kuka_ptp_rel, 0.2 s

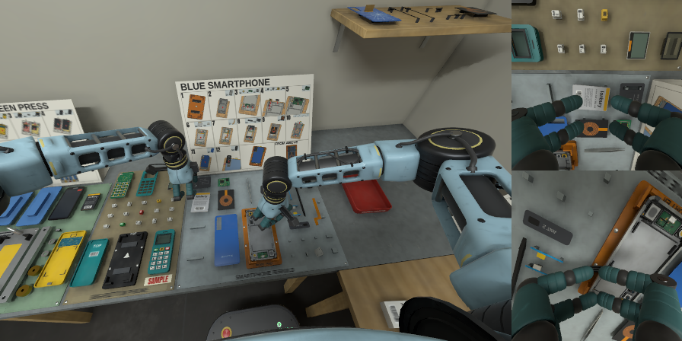R joints 83 35 -108 110 77 -72 -40, 397 -96 31, 0 0 -100, -47 88 0, 5, tips 19 -11 109, 19 10 109, -19 7 108, -19 -6 108. L joints 94 34 -112 88 -86 70 52, 513 157 75, 0 0 -100, 100 -1 0, 31, tips 19 23 109, 19 -24 109, -19 -24 109, -19 24 109. Torso joints 687. Base. Head -8 50. Camera 131 -10 600, 64 -8 -77, -13 -99 0

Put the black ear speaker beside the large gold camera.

R: PTP_REL {A1 -1.21, A2 -3.65, A3 2.23, A4 -6.27, A5 1.30, A6 -0.86, A7 8.75}
R: GRIP(0.0)
R: SET_thumb({thumb_x 0.0, thumb_y 1.2, thumb_z -0.4})
L: GRIP(30.6)
